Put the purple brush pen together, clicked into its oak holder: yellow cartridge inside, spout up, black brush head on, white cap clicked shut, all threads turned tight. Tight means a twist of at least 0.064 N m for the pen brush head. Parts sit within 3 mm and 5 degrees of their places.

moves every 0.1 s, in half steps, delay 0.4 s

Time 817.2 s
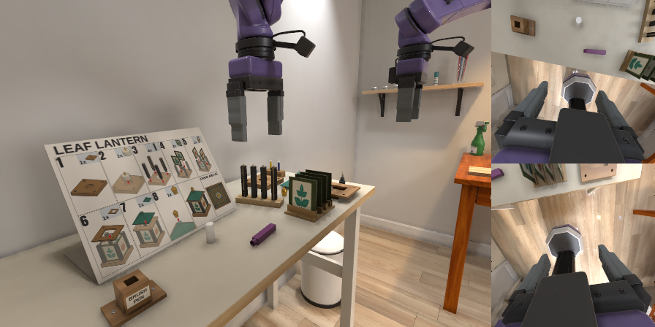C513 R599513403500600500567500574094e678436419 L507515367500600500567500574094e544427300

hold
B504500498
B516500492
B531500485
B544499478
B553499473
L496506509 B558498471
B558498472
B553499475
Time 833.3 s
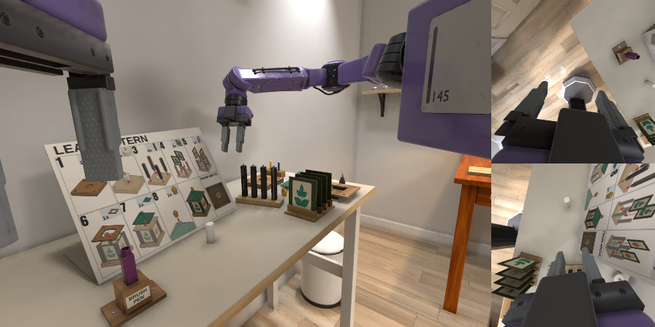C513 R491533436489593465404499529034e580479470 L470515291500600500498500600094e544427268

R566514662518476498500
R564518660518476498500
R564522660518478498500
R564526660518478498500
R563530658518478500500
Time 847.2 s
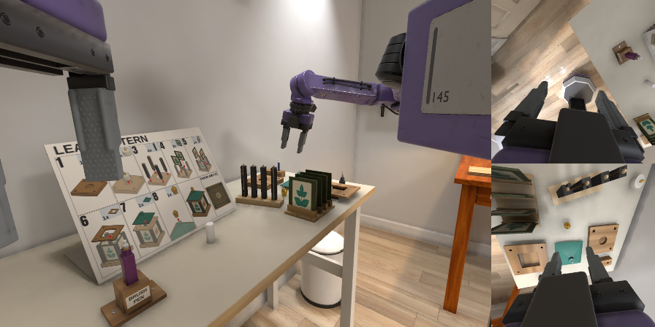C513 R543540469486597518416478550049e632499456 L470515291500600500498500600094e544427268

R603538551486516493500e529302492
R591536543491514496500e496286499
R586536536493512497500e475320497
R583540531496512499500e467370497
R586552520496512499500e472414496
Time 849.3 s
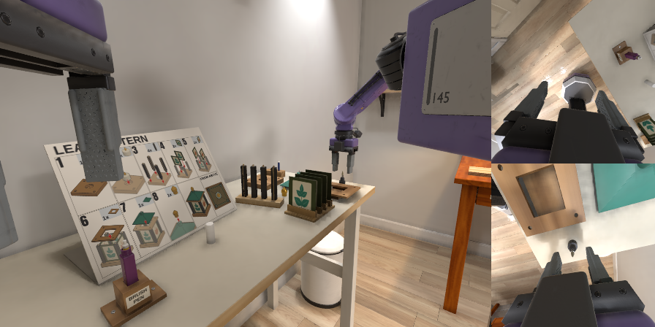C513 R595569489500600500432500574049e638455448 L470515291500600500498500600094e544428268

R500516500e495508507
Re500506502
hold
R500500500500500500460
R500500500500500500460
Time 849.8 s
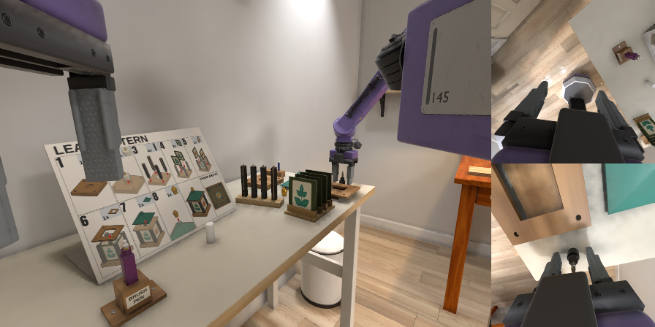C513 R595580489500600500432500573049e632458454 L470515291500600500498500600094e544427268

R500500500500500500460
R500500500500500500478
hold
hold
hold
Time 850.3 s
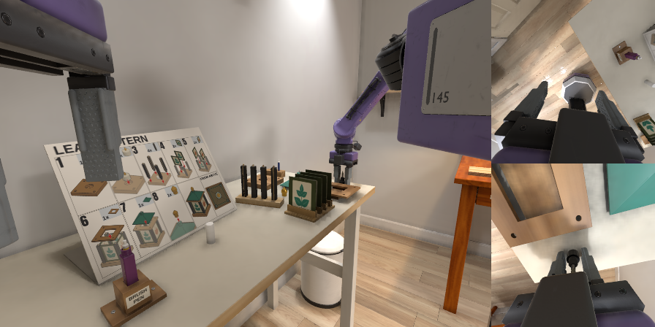C513 R595581489500600500432500573022e632459454 L470515291500600500498500600094e544428268

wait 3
R491476504502496500500
R476452511502488500500
R449422517502474500500
R418404520504462499500
R392396511508452500500
R377398500512448499500
R367406480515444501500
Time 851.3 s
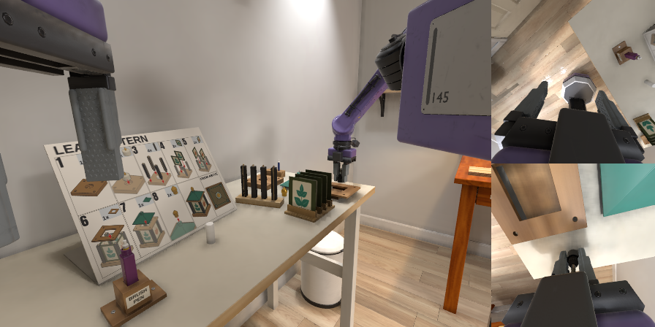C513 R593576491500600501429499571022e632457454 L470515291500600500498500600094e544428268

R363412465517442502500
R362422448520440506500
R362428438522438507500
R361436428522436507500
R364444419523434509500
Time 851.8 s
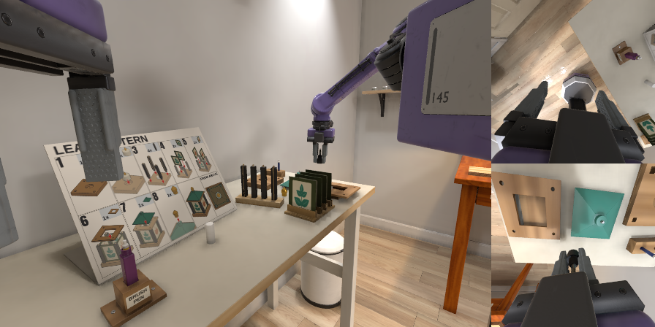C513 R570556491499600508409496542022e630451453 L470515291500600500498500600094e544428268

R365450409521434510500
R368456402519434510500
R371462395517432511500
R376466390516432509500
R378472383514432507500
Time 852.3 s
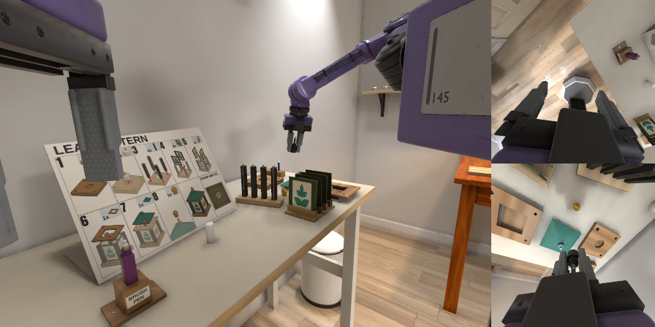C513 R541542477488597520401488496022e624451456 L470515291500600500498500600094e544428268

R381476379511432504500
R384480374509432502500
R388484371506432499500
R391488368505432495500
R397492365505432493500e347612493
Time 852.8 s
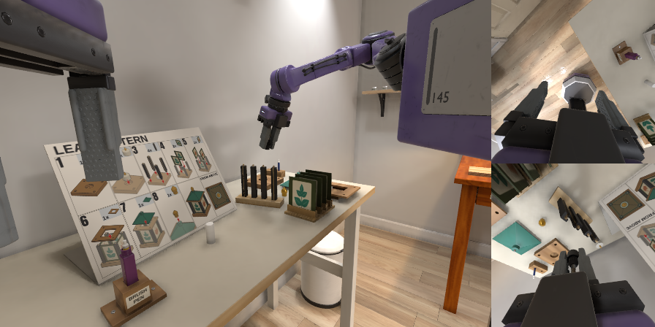C513 R515534455472594522415487449022e610459465 L470515291500600500498500600094e544427268

R400496362504432489500e342602469
R404500361505432487500
R408502359504432483500
R411506358506432480500
R415510357505434478500
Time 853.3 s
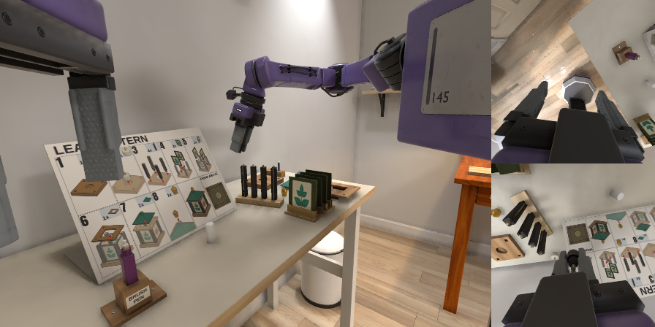C513 R492532428468594510449492414022e582481471 L470515291500600500498500600094e544427268

R417514356505436478500e363532379
R421518356505436478500e376524365
R425522355506438480500e390516354
R429526354506440482500e404506343
R431530353507442484500e422500333
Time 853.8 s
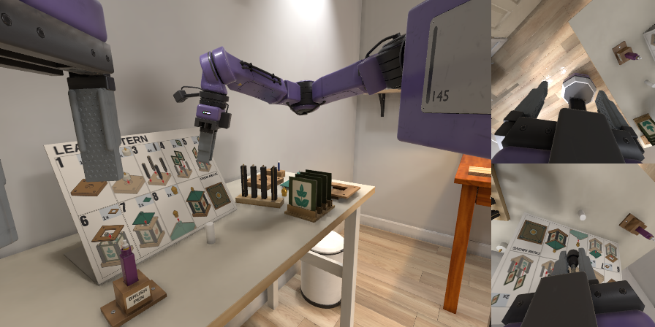C513 R472532399479598500495499400022e549495456 L470515291500600500498500600094e544427268

R437538354505444487500e439496323
R442544357504446489500e458488317
R458550372503452493500e476486333
R472552391501460496500e493484354
R487548421500470500500
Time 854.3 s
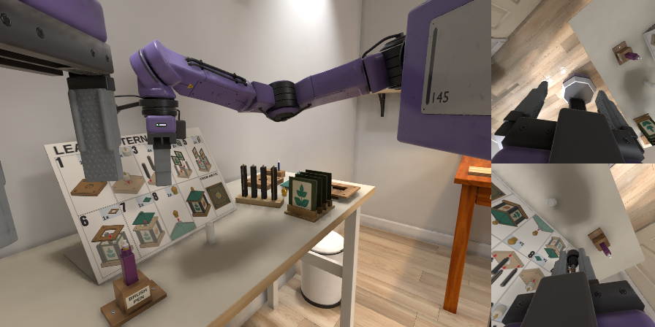C513 R457537369495600499539501408022e526498425 L470515291500600500498500600094e544427268

R495542450500480502500
R499528478
hold
R500506500
hold
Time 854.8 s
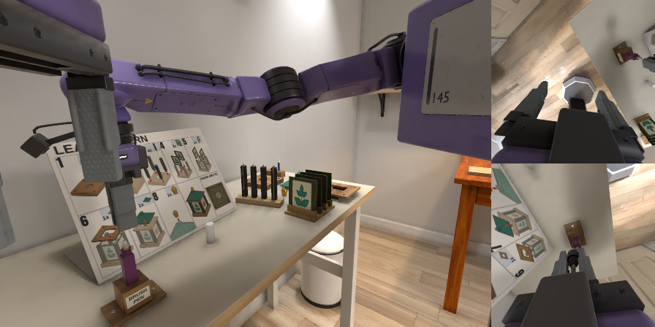C513 R450547345501600500565500424022e520495391 L470515291500600500498500600094e544428268

hold
hold
R500510500
R500520500
R500526500
R500524500500498500500
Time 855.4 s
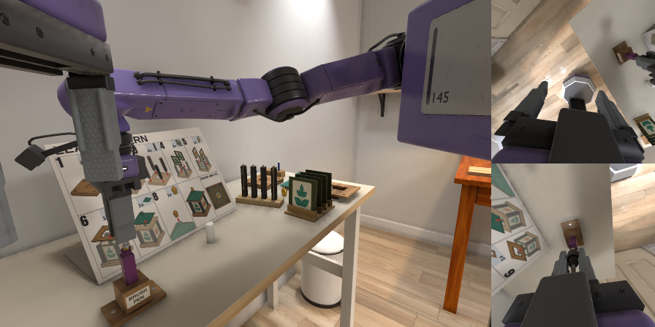C513 R450550343500600500567500426022e521495388 L470515291500600500498500600094e544428268

R500518500
R500514500
R500512502
R500510500
R500508500
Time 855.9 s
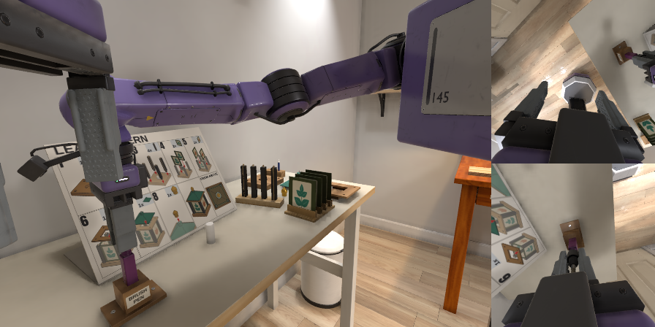C513 R450554343500600500568500426022e521496387 L470515291500600500498500600094e544428268

hold
hold
hold
R498500500
hold
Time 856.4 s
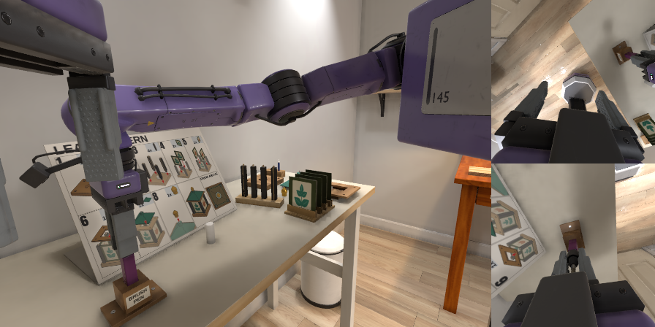C513 R450556343500600500568500427022e521497386 L470515291500600500498500600094e544428268

hold
hold
R500500500
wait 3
R500500500500504500504
R500502500498526500500
R500504498500554500500
R502504498500592500500
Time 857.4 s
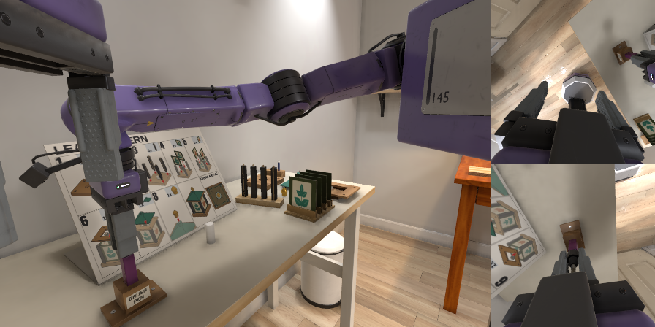C513 R450556343500600500568500427022e521497386 L470515291500600500498500600094e544428268

R502504498500622500500e500502500
R500504500500644500500
R500504500498652500500
R500504500500656500500e500502500
R500504498500656500500
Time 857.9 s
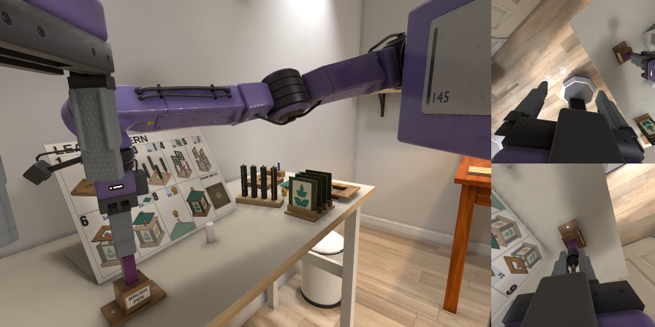C513 R450556343500600500547500412022e521496386 L470515291500600500498500600094e544428268

R500504498500656500500
R500504498500656500500e502500500
R500504498498656500500
R500504498498656500500
R500504498498656500500e498502500
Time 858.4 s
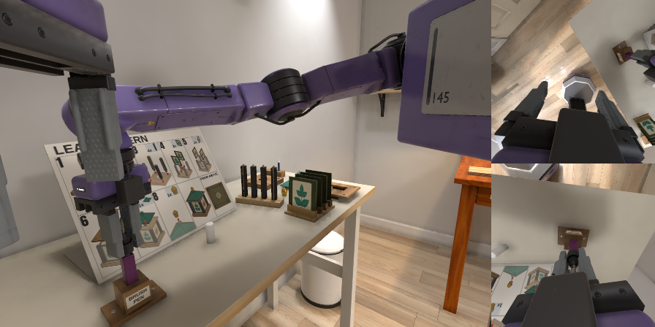C513 R450556343500600500445500416022e521496387 L470515291500600500498500600094e544428268

R500504500500656500500
R500504500500656500500
R500504500500656500500
R500504500500656498500e501500496
R500504500498656498500
